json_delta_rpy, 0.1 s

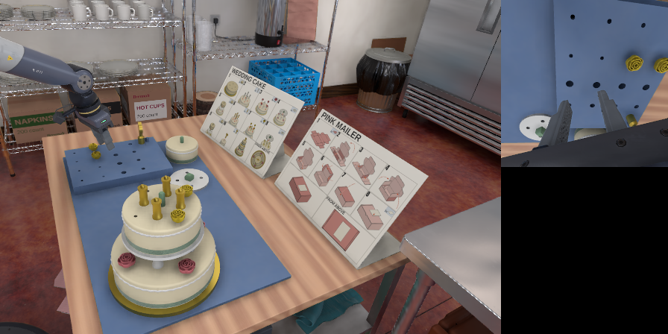R 533 243 916, 24 10 -96, -39 92 0, 38. Base. Camera 410 -829 1502, 44 72 -53, 88 -47 9

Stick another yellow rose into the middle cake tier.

{"arm": {"position": {"x": -5.2, "y": 20.0, "z": -9.9}, "rotation": {"roll": -0.1, "pitch": 0.1, "yaw": 3.7}}}
